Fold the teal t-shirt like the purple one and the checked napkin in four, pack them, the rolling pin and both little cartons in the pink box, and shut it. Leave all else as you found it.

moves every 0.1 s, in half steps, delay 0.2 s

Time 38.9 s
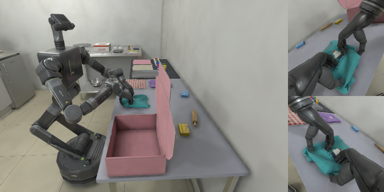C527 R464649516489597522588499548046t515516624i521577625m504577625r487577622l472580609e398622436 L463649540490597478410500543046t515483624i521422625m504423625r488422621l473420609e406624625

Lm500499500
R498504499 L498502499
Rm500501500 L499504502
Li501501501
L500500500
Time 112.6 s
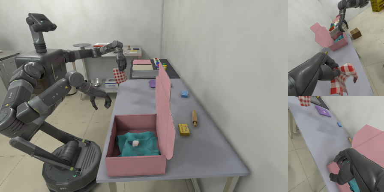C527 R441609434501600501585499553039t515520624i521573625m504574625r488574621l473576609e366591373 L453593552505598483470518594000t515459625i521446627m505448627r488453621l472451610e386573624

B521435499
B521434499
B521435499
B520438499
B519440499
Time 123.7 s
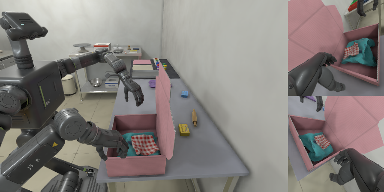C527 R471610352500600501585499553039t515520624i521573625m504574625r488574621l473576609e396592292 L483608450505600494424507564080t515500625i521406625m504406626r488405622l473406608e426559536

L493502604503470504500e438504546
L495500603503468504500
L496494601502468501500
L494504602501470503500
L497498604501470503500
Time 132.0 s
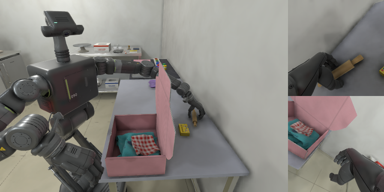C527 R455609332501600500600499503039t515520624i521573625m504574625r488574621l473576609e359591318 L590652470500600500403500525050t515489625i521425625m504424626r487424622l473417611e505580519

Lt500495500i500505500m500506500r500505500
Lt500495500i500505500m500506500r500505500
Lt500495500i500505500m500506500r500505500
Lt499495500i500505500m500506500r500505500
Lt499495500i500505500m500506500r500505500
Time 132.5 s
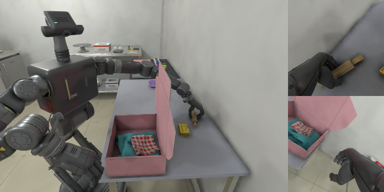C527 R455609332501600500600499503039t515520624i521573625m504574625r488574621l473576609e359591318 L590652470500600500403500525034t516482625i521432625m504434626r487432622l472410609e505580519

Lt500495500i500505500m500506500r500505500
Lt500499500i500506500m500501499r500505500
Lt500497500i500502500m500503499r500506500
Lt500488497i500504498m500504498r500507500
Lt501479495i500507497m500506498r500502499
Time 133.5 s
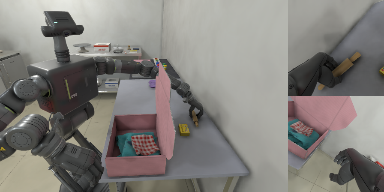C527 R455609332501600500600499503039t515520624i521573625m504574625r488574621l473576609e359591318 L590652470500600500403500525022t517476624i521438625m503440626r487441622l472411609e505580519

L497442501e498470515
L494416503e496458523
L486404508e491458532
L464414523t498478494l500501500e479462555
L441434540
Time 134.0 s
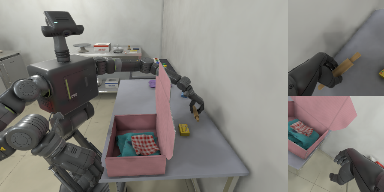C527 R455609332501600500600499503039t515520624i521573625m504574625r488574621l473576609e359591318 L589639470500600500403500525022t517476624i521438625m503440626r488441622l473413609e504574522

L427456553
L419468558
L416474561l500501500
L418474557
L433480547
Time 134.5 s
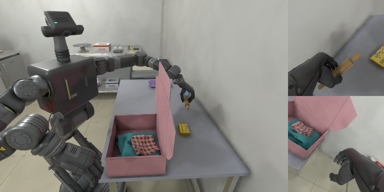C527 R455609332501600500600499503039t515520624i521573625m504574625r488574621l473576609e359591318 L572625482501600500403501524022t516476624i521439625m503440626r488441622l473414609e494568541

L452484533
L475492516
L491498504
Lt497478494l500501500
L500498500
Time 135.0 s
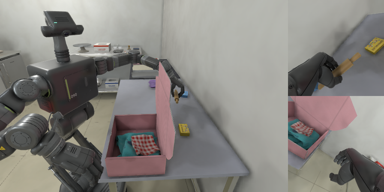C527 R454609332501600500600499503039t515520624i521573625m504574625r488574621l473576609e359591318 L559621491501600500403501525022t516476624i521439625m503440626r488441622l472415609e482567555

B499500501
B492500511
B481499528
B470499544
B466499550
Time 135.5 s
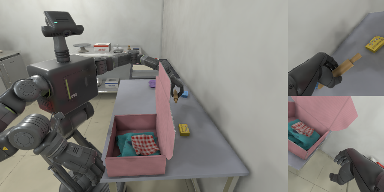C527 R456610334500600501600500505039t515520624i521573625m504574625r488574621l473576609e360591318 L557622495500600500403499523022t515476624i521439625m503440626r488440622l472416609e479567557

B470499543
B481499527
hold
hold
hold
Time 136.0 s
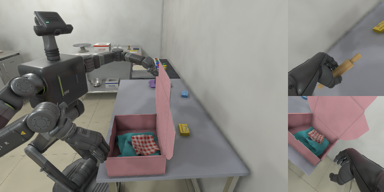C527 R456608350501600500598499519039t515520624i521573625m504574625r488574621l473576609e366591320 L533620525501600499400501508022t515476624i521439625m503440626r488440622l472416609e448567574

hold
hold
hold
hold
Lr500505498l500501500
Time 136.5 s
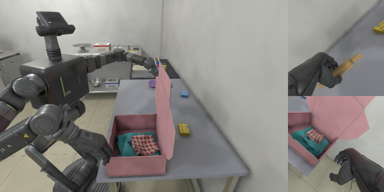C527 R458609349501600500598499519039t515520624i521573625m504574625r488574621l473576609e366591319 L536621523500600500400500509022t515476624i521439625m503440626r488440622l472416609e449567573

hold
hold
L477492483
L456486464500498500500
L437480449
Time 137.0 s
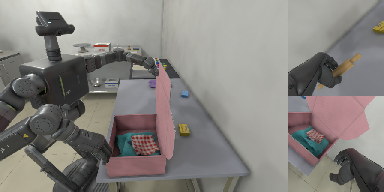C527 R458609349501600500598499519039t515520624i521573625m504574625r488574621l473576609e366591320 L535621523500600500400500509022t515476624i520439625m503440626r487441622l472417609e449567573

L425478438500498500500
L419476432500498500500
L420478430500496500500
L425480426
L430482420501498503500
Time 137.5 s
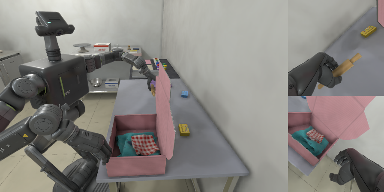C527 R457609349501600500598499519039t515520624i521573625m504574625r488574621l473576609e366591320 L517616508501600500400501507022t515477624i520439625m503440626r487441622l472417609e446567575

L439484413501498503500e560490462
L443486409499498502500
L448488409499498502500
L447488406499498502500
L455490404500496500500
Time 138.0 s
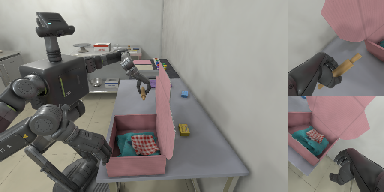C527 R457609349501600500598499519039t515520624i521573625m504574625r488574621l473576609e366592319 L499612485500600500400500504022t515477624i520439625m503440626r487441622l472417609e458565567

L467492399
L483494394500498500500
L495496394499498502500e557492378
L501498395499498502500e542490379
L503498396500498500500e532490385
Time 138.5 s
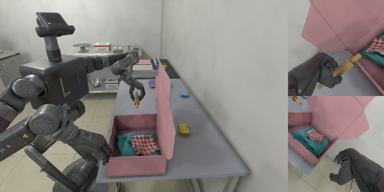C527 R458609348501600500598499519039t515520624i521573625m504574625r488574621l473576609e366592319 L491610458500600500400500501022t515477624i520439625m503440626r487441622l472417609e480563539

L504498395500498500500
L503498396e513484390
L503498396498498499500e503472392
L506496395498496499500e496480392
L505500397e490494398
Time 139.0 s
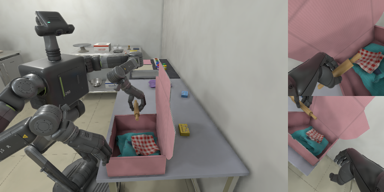C527 R458609348501600500598499519039t515520624i521573625m504574625r488574621l473576609e366591320 L491611429500600501400500499022t515477624i520439625m503440626r487441622l472417609e488561508

L508510404498498499500
L519536426498498499500t497478494m501506498l500501500
L529566452
L534588480
L535594499
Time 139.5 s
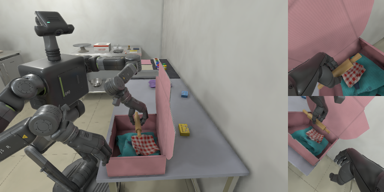C527 R457609348501600501598499519039t515520624i521573625m504574625r488574621l473576609e366591320 L495616404499600501400499497022t514477624i520439625m504440626r487441622l472418609e485560482

L528588507
L521576507
L510564506
L503554504
L501538503
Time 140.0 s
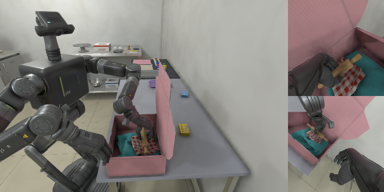C527 R458609348501600500598499519039t515520624i521573625m504574625r488574621l473576609e366591320 L502639402499600500400499497022t514477624i520439625m504440626r487440622l472418609e484574480

L500526504t503476493m500508496r501504499l500501500
L498514503
hold
hold
hold
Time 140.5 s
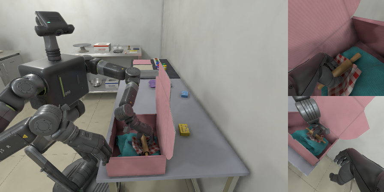C527 R458609348501600501598499519039t515520624i521573625m504574625r488574621l473576609e366591320 L502648402500600500400500497022t516476624i520439625m503440625r488441622l472419609e483580479

hold
hold
L500498504
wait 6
L499500502
L498504503
L498506503500498500500
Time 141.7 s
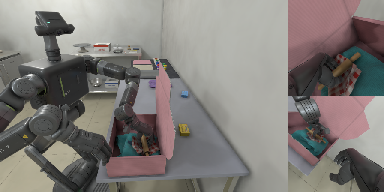C527 R458609348501600501598499519039t515520624i521573625m504574625r488574621l473576609e366591320 L503648403500600500400500497022t517476624i520439625m503440625r488441622l472419609e483580479

L498508503
L498510503
L499496502
hold
hold
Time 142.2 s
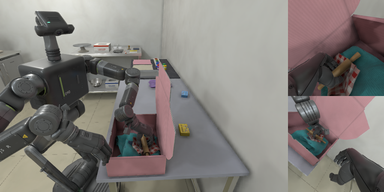C527 R457609348501600501598499519039t515520624i521573625m504574625r488574621l473576609e366591320 L503649403500600500400500496021t517476624i520439625m503440625r488441622l472419609e483581479

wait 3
L498498503
Lt500479495i500510497m501506498r500501499l500501500
Lt499490498i500500499m501496500r500495500l501500500
Lt498505500i500487500m500484500r499482500l500498500
Lt498511500i500483500m500481500r500484500
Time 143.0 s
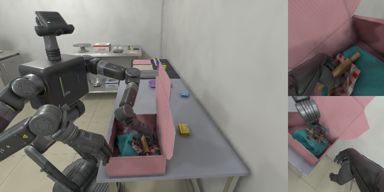C527 R458609348501600501598499519039t515520624i521573625m504574625r488574621l473576609e366591320 L503648403500600500400500496022t517476624i521438626m504440626r487441622l472420609e483581479

Lt498514500i500484499m500485499
L499498502t499511500i500492500m500493500r501492500
Lt500507500i500498500m500498500r500495500
hold
L499490502
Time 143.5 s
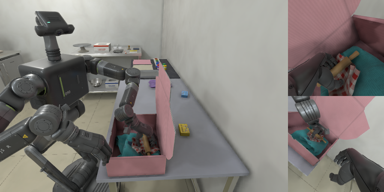C527 R458609348501600501598499519039t515520624i521573625m504574625r488574621l473576609e366591320 L503648403500600500400500496053t514487624i521419625m504420625r488421622l472418609e483581479

L498472503
L496454503t500499500
L494438503499502497500t500497500
L487424502499508497500e508456507
L477412501500518500500e509446517
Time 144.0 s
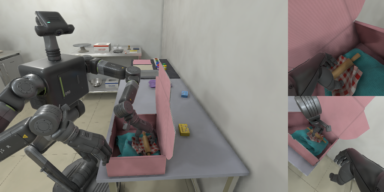C527 R458609348501600501598499519039t515520624i521573625m504574625r488574621l473576609e366591320 L502642403500600500400500496055t515490624i521419625m504419625r487419622l472418609e484579480

L469404501499524502500e508444518
L465404501500528500500
L467412502500526500500
L474432502502520501500
L481456501502512501500
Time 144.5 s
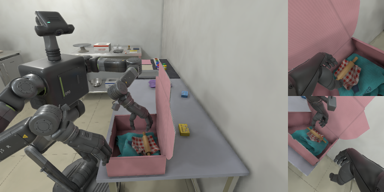C527 R458609348501600501598499519039t515520624i521573625m504574625r488574621l473576609e366591320 L495618403501600499401501515053t515487624i521419625m504419625r487419622l472418609e486565484

L492478502500506500500
hold
hold
L499498502
L498498512497498501500t500505500i500495500m500495500r500494500l500494500
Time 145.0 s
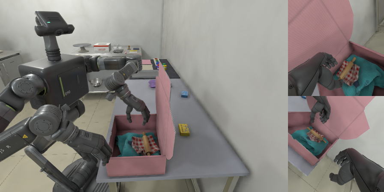C527 R458609348501600501598499519039t515520624i521573625m504574625r488574621l473576609e366591320 L492610403500600500403500523053t515487624i521419625m504419625r487419622l472418609e486560486

L497498537t500510500i500489500m500489500r500489500l500490499
L497498567496496503500t500515500i500485500m500485500r500485500l500488497e509498562
L497498592494494503500t500517500i500483500m500483500r500486499l500487495e509500587
L494498605491494504500t500514499i500489500m500486500r500486500l500489495e503502605
L495500607493494505500i500493499
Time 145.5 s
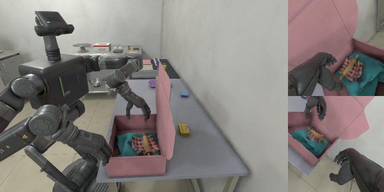C527 R458609348501600501598499519039t515520624i521573625m504574625r488574621l473576609e366591320 L492610412499600497402500521079t515500625i521406626m504406626r487406622l472406607e487561494

L495498607494492503500r500495500
L493500606494492503500
L494498605494494503500
L496498605493494505500e457504618
L497500608493492505500e444500620
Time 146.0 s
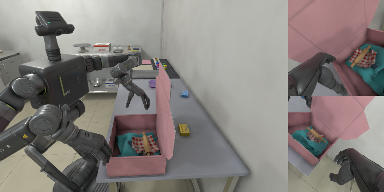C527 R458609348501600501598499519039t515520624i521573625m504574625r488574621l473576609e366591320 L491610440497599490401498515096t515511623i521397625m504395626r487394622l472396603e485563524

L498500606494494503500
L505500606494494503500
L518504604494492503500
L531506600493492505500
L543508595491494504500
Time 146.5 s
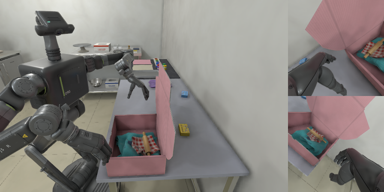C527 R457609349501600501598499519039t515520624i521573625m504574625r488574621l473576609e366591320 L491611468494598482400496509096t515511623i521397625m504395626r487394622l472396603e469565556

L551508593492494502500
L553510589494492503500
L557510587494492503500
L562512582494494503500
L568512575492494502500
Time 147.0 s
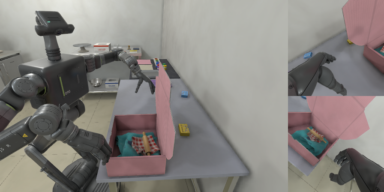C527 R457609349501600500598499519039t515520624i521573625m504574625r488574621l473576609e366591320 L503613493492596475400492503096t515511623i521397625m504395626r487394622l472396603e446566575

L578514566492492502500
L583516560492492502500
L585518557494492503500
L585516557494492503500
L585516557492492502500
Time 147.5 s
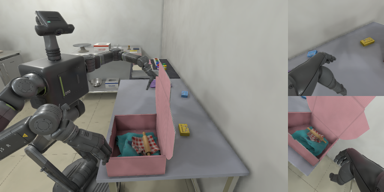C527 R457609349501600500598499519039t515520624i521573625m504574625r488574621l473576609e366591320 L524617511491594467401489497096t515511623i521397625m504395626r487394622l472396603e442567577

L576516552495494502500
L558512539497496501500e530498483
L539506524497496501500
L517498510
hold
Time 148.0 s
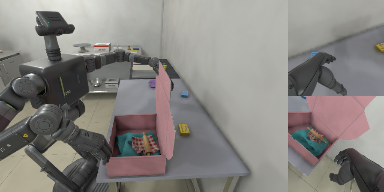C527 R458609349501600500598499519039t515520624i521573625m504574625r488574621l473576609e366591320 L543622524490592461401486493096t515511623i521397625m504395626r487394622l472396603e451568572

hold
hold
hold
L499500497
hold
L499498497
